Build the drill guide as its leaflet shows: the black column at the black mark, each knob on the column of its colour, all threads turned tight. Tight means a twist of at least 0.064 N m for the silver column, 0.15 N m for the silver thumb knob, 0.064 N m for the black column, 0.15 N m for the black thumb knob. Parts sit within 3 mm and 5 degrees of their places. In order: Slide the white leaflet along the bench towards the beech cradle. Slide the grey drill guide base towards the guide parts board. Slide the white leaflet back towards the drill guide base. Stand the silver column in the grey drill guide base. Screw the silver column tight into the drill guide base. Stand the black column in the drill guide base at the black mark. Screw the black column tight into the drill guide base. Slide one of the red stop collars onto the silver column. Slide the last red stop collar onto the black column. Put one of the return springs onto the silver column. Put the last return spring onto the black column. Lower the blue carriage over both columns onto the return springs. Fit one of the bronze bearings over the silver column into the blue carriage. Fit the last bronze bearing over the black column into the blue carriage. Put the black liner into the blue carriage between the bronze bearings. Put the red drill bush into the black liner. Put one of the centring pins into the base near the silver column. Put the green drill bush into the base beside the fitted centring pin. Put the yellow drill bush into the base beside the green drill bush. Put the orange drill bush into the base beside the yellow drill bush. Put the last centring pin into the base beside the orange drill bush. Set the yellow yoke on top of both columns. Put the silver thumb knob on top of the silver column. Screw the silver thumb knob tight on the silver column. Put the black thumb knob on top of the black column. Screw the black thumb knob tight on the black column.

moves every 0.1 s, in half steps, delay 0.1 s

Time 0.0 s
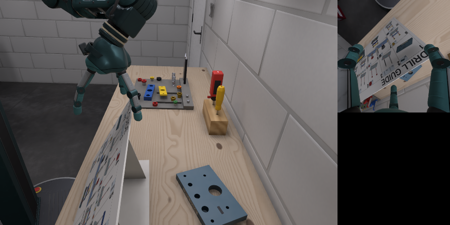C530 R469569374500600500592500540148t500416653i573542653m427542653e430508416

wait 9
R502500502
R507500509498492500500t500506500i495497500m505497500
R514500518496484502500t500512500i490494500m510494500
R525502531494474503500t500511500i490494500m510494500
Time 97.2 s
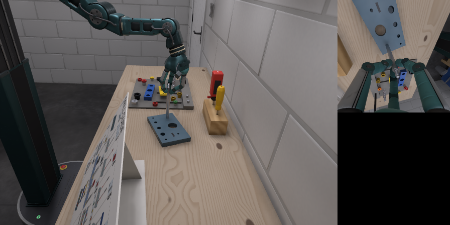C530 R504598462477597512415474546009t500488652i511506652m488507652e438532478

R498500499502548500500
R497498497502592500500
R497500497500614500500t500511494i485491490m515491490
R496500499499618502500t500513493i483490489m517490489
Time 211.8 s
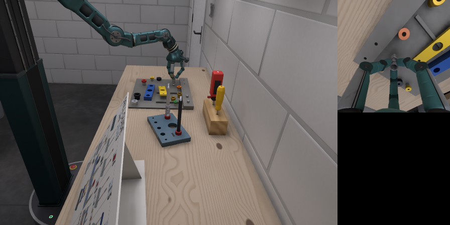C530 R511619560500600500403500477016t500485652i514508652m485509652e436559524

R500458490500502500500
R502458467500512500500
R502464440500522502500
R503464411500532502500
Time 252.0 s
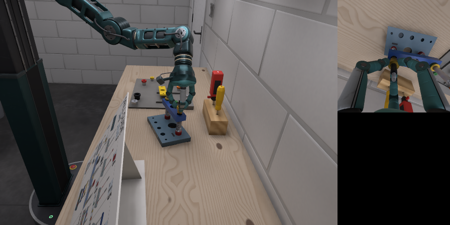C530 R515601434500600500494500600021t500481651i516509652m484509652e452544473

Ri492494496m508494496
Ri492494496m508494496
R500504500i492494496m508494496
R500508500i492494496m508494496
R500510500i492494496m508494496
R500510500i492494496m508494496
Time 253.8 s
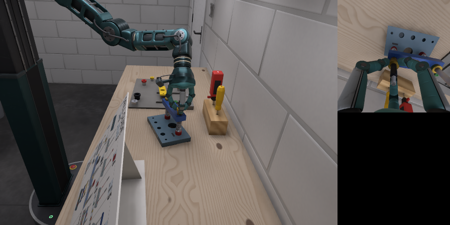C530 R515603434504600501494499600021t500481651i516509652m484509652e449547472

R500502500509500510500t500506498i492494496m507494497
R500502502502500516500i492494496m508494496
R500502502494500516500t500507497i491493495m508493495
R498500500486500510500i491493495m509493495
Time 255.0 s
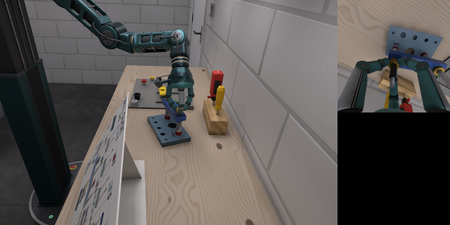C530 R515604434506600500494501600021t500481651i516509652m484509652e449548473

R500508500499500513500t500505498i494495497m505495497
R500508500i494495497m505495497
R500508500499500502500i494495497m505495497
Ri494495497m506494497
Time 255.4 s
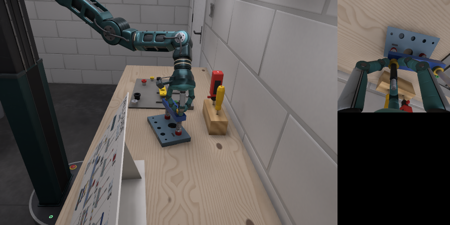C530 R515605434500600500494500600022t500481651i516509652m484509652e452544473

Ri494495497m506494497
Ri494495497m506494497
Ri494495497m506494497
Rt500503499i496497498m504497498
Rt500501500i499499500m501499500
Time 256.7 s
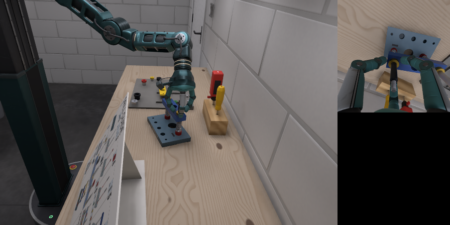C530 R515606434500600500494500600042t500470652i525515652m475515653e452544473

hold
Rt500499501
R500494500
R500478500
R500454500
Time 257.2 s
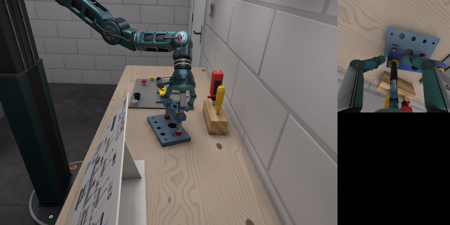C530 R515604434500600500494500600045t500469653i527515652m473515653e452544473

R500424500
R499406502
R499404506
R499422521500498498500
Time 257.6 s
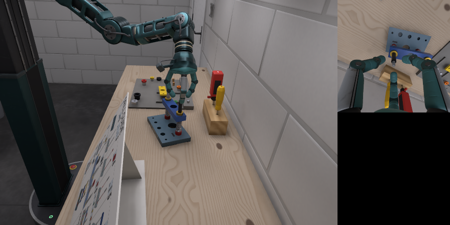C530 R515585434500600499494501600045t500469653i527516652m473515653e453542473

R499454548497494495500
R496486577496490493500
R494504606495488489500
R488514622495486487500
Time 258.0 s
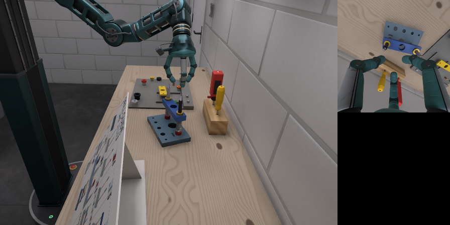C530 R515580450507600497488504599045t500469653i527516652m473515653e449550482

R476524623495484489500
R462534616499484494500
R446546601500484498500
R433556590500484502500
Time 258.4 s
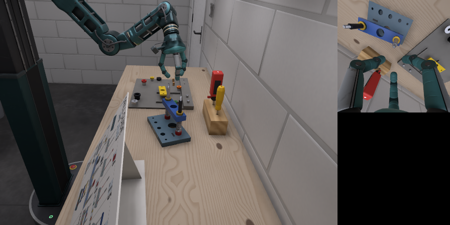C530 R507587475514599495476508597045t500469653i527516652m473515653e437564495

R422562578502486508500
R416566571502486510500
R414568570502486510500
R414566570502486510500
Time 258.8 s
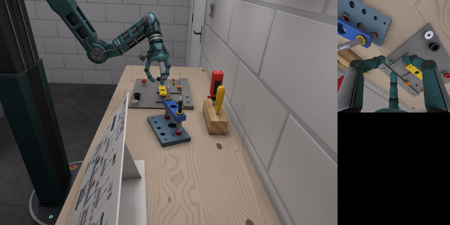C530 R489601491509600497465506594045t500469653i527516652m473515653e420574501

R414566570502486510500
R417564567502486510500
R422560562502488508500
R434552553502490508500
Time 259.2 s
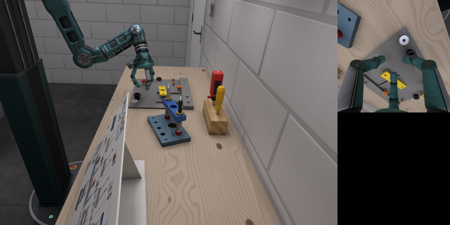C530 R471614506503600498456503590045t500469653i527516652m473515653e403580502

R453536538503492505500
R472522521503496503500
R488510509
hold
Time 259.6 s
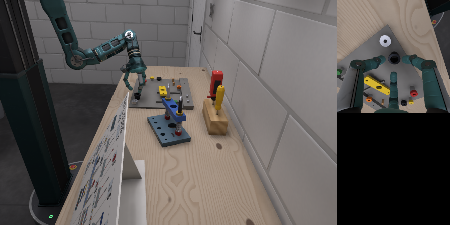C530 R463620511501600499453501588045t500469653i527516652m473515653e397581501

hold
hold
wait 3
R502518500
R501534498500498502500
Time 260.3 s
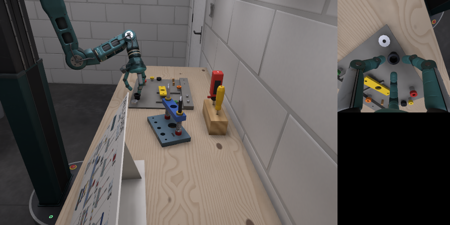C530 R464620512500600500453501588045t500469653i527516652m473515653e397581501

R500536498
R500528500
R500516500
hold
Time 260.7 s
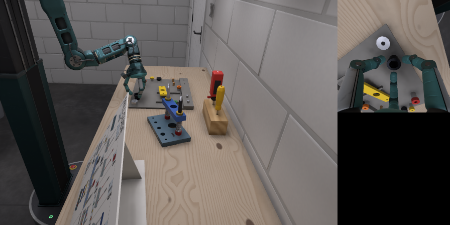C530 R464627511499600500452500588045t500469653i527516652m473515653e396581501

hold
R500500500
Rt500504500i498499500m503498500
Rt500506500i496498500m505497500
Rt500506500
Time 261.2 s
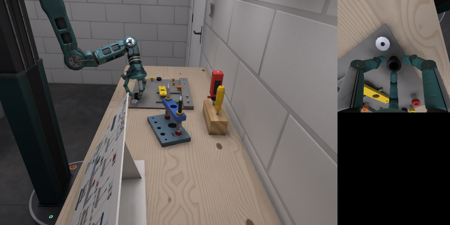C530 R464628511499600500452500588041t500472653i525515652m476514653e396581501

Rt500506500i496498500m505497500
Rt500506500i496498500m505497500
Rt500506500i496498500m505497500
Rt500500499i498499500m501500499
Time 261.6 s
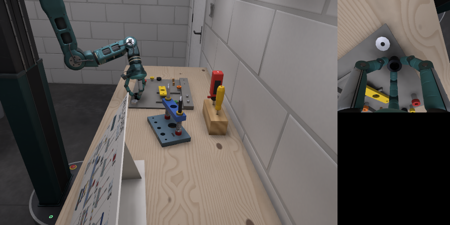C530 R464628511500600500452500588031t500477654i522513653m479512654e396581501

Rt500506497i495497498m507496497
Rt500510495i490494495m512493494
Rt500513495i486492493m516491493
R500496500t500509497i490494496m511494495
R500482498i491495496
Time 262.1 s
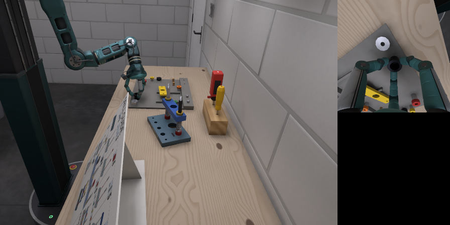C530 R464628511499600500452500588029t500478652i521512652m480511653e396581501

R503462493500502498500
R509440477498504499500
R516426455494506499500t500509496i490494495
R526428426489510498500t500510496i488493495m513493494
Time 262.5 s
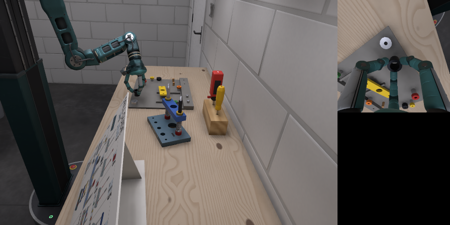C530 R464620509500600499453501588029t500478653i521512652m480511653e397581501

R534436401487514497500t500511495i487493494m514492493
R536444391485516497500t500512495i486492494m515492493
R537444388485516497500
R538444390485516495500
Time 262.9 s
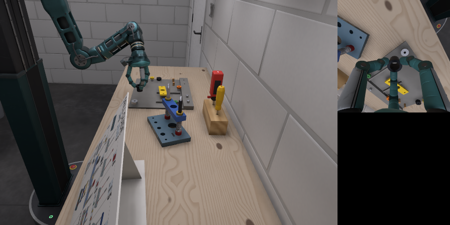C530 R472604487502599489463510592029t500479652i521512652m480511653e408579499

R540444392485516495500
R547446394487518497500
R556448400491520498500
R579454416504524499500
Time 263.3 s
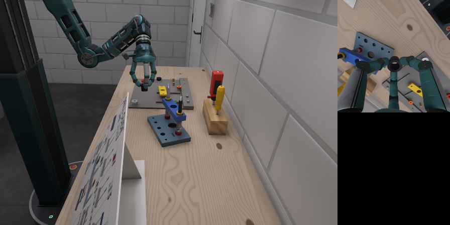C530 R481592463502598480476520595029t500479652i521512652m480511653e422573493

R599460431516528498500
R604474453522528497500
R595492469522524499500
R570524483518518498500
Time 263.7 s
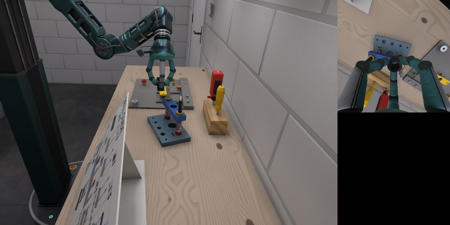C530 R499586451499599490493510599029t500479652i521512652m480511653e440560485

R541550492512510497500
R516556498
R505544503501502498500
R501526504
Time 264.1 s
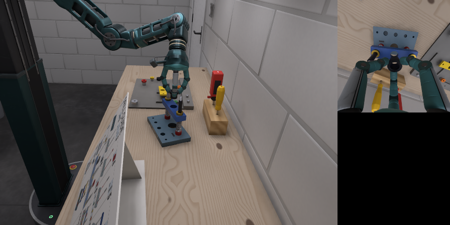C530 R509594448499600500502500600029t500479652i521512652m480511653e448551480

R500510502
hold
hold
hold
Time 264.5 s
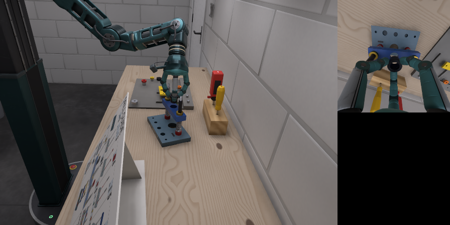C530 R510597448500600500503500600029t500479652i521512652m480511653e447552481

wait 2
R500502500
R500506500
R498510499
R498510499
R498510499
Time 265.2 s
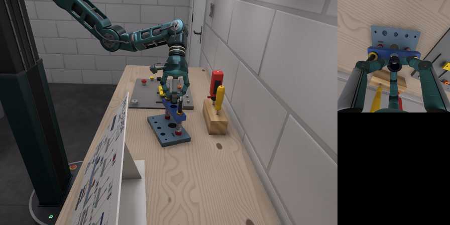C530 R509599448500600500503500600029t500479652i521512652m480511653e447553481

R500510498
R500512498
R500512500
R500512500
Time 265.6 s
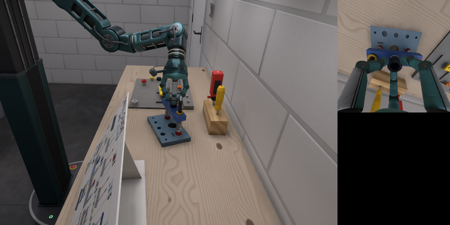C530 R509601448500600500503500600029t500479652i521512652m480511653e446553480

R500510500
R500510500
R500500500
hold
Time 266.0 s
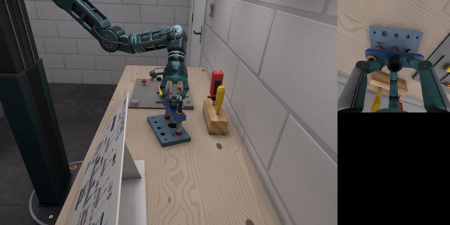C530 R509603448500600500503500600029t500479652i521512652m480511653e446553481

hold
R500500500
hold
hold
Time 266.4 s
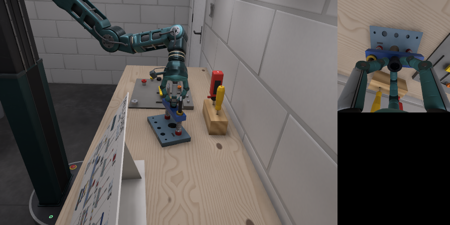C530 R509602448500600500503500600029t500479652i521512652m480511653e446553481

hold
R500500500503500493500
R502500501507500486500t500511496i486493494
R500502502508500492500i486493493m516492492
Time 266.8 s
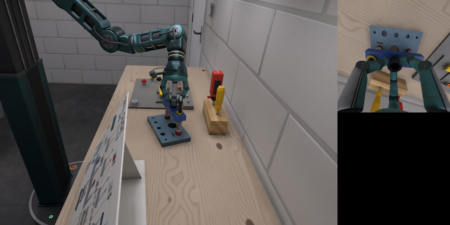C530 R509602448501600501503499600029t500479652i521512652m480511653e446554480

R498500500509500504500
R498500500505498513500i486493493m515492492
R498500500498498517500
R499500502491500514500
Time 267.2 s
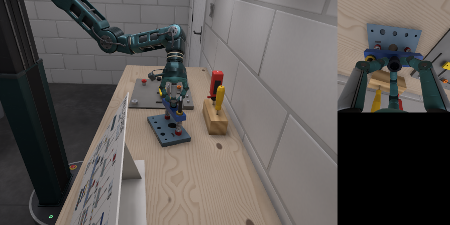C530 R509603448501600506503494600029t500478653i521512652m481511653e446553479

R498500500485500508500
R496498499483500498500
R498498499486500491500
R499500496494500485500
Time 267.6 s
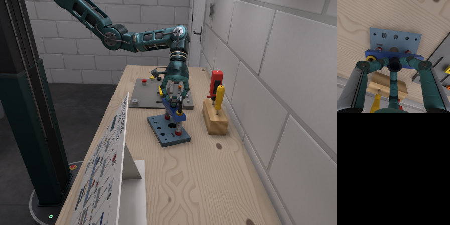C530 R509603448496600496503505600029t500479653i521512652m480511652e447553482

R501500496502500483500i486493494m515493493
R501500498509500488500
R502500501515498492500
R502504501511498502500
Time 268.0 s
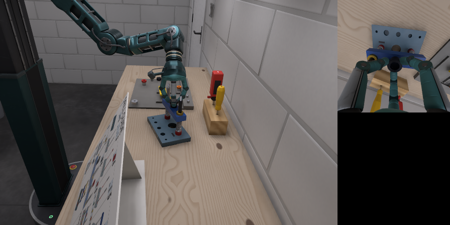C530 R509603447506600499503501600029t500479653i521512652m481511652e443557481

R500506500501500512500
R500508500496500511500
R500508502497500505500
R499510502t500511495i486493493m515493493
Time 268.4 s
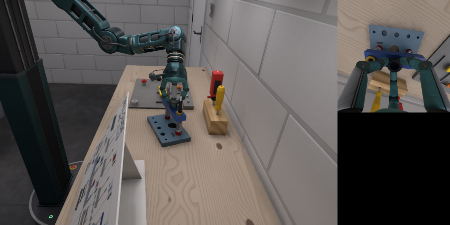C530 R509604447501600500502500600029t500479653i521512652m481511652e446554480

R498508500i486493493m515493493
R498506499m515493493
Ri486493494m515493493
Ri486493494m515493493
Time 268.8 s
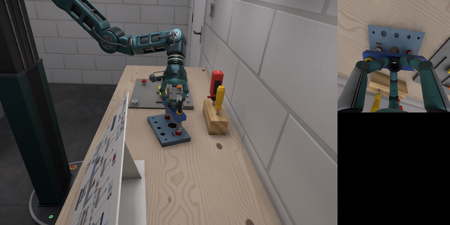C530 R509606448501600500502500600029t500479653i521512652m480511652e445554481

Ri486493494m515493493
R500500500t500510496i487494495m514494494
Rt500504498i494497498m506497498
Rt500499500i500500499m499500500
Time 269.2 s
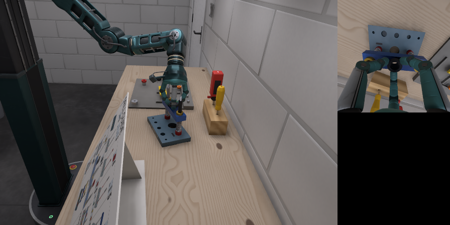C530 R509606448501600500502500600029t500479653i521512652m480511652e446554481

Rt500499500i501500500
Rt500498500i501501500m499501500
Rt500498500i502501500m499501500
Rt500496500i503502500m497502500
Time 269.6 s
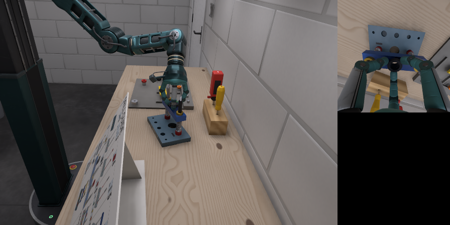C530 R509606448501600500502500600034t500476653i523513652m478513653e446554481

Rt500492500i505503500m496502500
Rt500492500i503502501
Rt500496500i501500501
Rt500500499i499499500
